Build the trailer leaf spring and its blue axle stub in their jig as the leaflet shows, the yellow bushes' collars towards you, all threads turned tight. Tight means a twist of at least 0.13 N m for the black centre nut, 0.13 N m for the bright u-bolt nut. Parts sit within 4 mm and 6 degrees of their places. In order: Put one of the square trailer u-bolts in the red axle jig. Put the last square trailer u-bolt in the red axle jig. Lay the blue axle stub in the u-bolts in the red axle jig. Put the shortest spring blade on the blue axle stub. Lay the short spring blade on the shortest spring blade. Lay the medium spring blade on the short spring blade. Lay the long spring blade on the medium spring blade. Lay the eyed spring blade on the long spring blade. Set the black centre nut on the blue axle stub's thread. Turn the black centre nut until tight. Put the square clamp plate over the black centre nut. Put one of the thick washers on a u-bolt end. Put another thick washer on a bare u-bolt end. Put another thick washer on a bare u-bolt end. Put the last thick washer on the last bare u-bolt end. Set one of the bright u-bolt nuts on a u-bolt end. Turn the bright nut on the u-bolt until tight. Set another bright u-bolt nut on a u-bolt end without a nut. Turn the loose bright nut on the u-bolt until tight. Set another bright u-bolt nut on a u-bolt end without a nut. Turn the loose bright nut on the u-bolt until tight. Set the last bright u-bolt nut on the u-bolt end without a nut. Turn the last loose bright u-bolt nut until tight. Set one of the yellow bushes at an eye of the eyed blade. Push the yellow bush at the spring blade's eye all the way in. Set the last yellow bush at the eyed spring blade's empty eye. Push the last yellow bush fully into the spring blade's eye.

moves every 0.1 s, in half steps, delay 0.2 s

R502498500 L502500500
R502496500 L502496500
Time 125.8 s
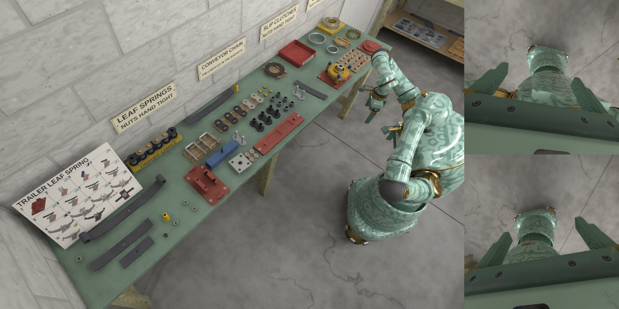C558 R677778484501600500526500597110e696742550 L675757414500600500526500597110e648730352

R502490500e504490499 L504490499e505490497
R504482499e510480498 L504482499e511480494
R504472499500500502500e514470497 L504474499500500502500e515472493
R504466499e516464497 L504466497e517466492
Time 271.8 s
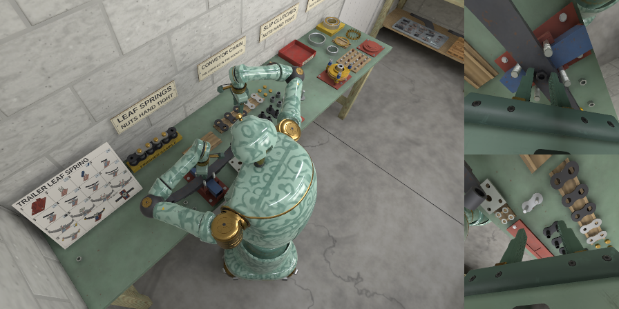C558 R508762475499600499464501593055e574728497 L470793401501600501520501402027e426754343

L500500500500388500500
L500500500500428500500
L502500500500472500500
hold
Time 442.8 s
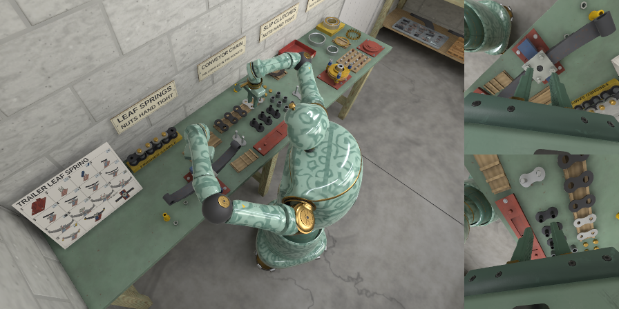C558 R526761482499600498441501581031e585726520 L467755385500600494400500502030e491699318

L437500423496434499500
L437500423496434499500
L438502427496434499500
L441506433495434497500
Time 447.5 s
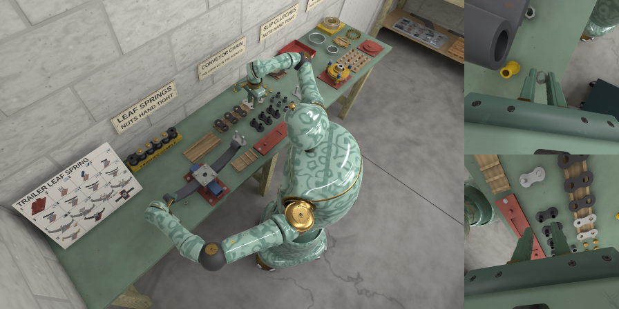C558 R526761482499600498441501581031e585726520 L438798349514597520581501441018e488730293

L510398520500480500500
L518406537500478500500
L529424559500478498500
L537444576502478498500
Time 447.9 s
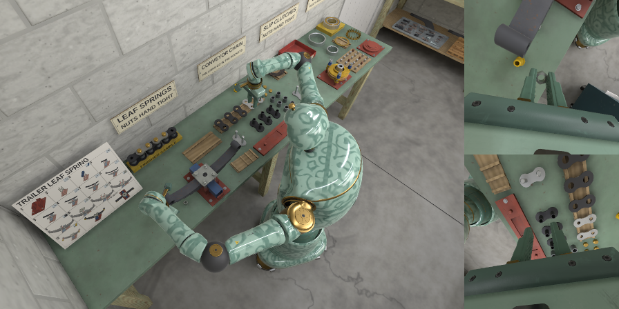C558 R526761482499600498441501581031e585726520 L440777352511597522588501453018e490721292

L543466587502480500500
L546482592500480500500
L548494594500482500500
L549498596502482500500
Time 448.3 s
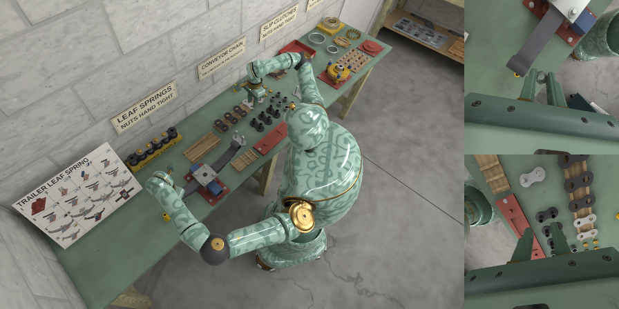C558 R526761482499600498441501581031e585726520 L448766368508597523594500467018e488717298

L548500594502482500500e486490552
L548500594502482500500
L548500594500482500500
L547504594502482500500
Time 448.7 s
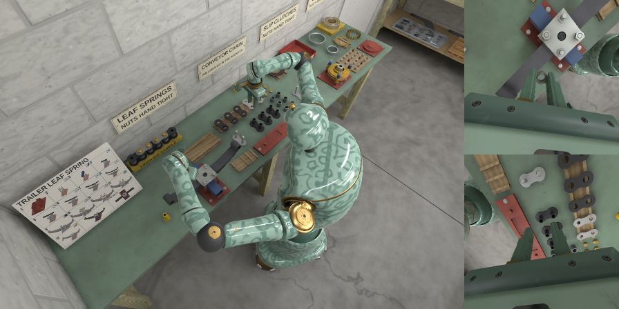C558 R526761482499600498441501581031e585726520 L458766387505597524598500480018e485715309

L545524589502480500500
L539544578502478500500
L528562553500478500500
L517570531500482500500
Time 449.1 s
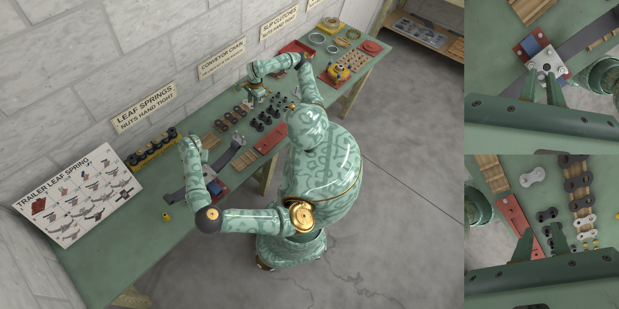C558 R526761482499600498441501581031e585726520 L468770407502597525600499494018e483717323

L507560513502490500500
L503538504502496500500
L502516498
L502504498
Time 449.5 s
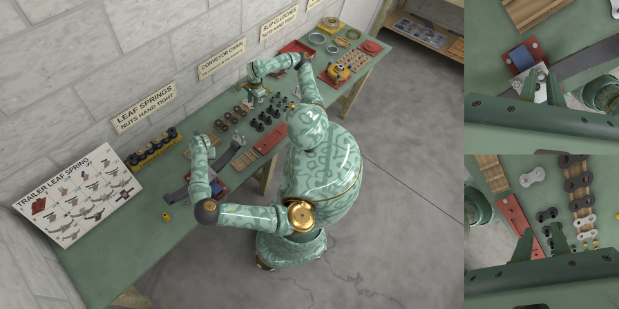C558 R526761482499600498441501581031e585726520 L470782413500597525600499505018e481723326

hold
L500500500
hold
L500502500
L500504500
L500508500
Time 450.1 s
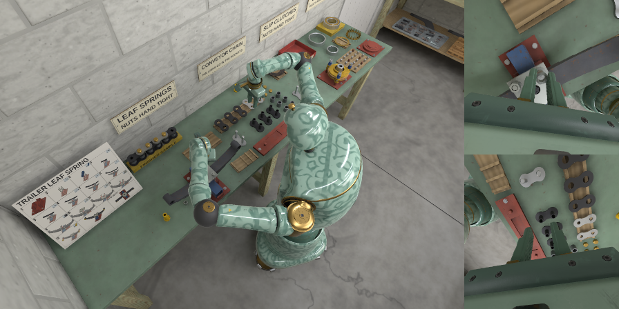C558 R526761482499600498441501581031e585726520 L470784413500597525600499505018e481724326

L500508500
L502508500
L502508500500498502500
L500510500
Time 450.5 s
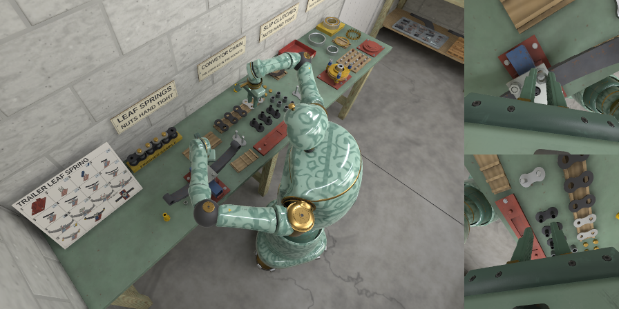C558 R526761482499600498441501581031e585726520 L470786413500597525600499505018e481725327

L500510500
L500510500
L502508500
L502508500
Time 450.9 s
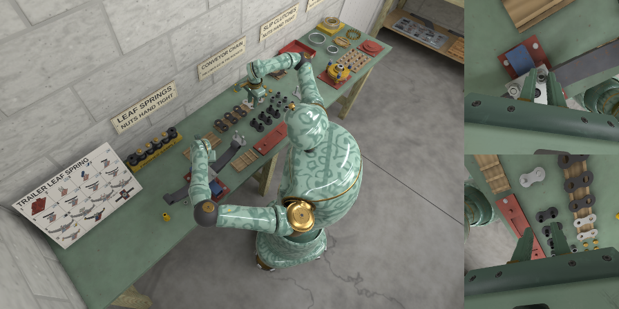C558 R526761482499600498441501581031e585726520 L470788413499597525600500506018e481726327

L500510500
L500512500
L500500500500500500500
hold
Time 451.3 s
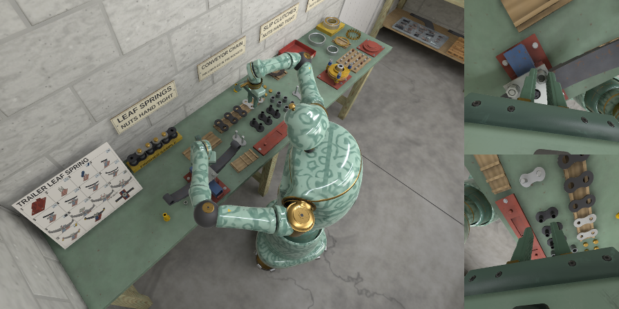C558 R526761482499600498441501581031e585726520 L470789413499597525600499506018e481727327

hold
hold
hold
hold
L498500502500500500510
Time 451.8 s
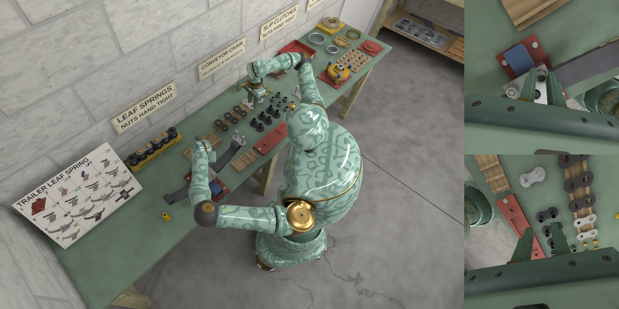C558 R526761482499600498441501581031e585726520 L470789413499597525600499506018e481727327

L498498502
hold
L502498500494500501500
L502500498485500499500
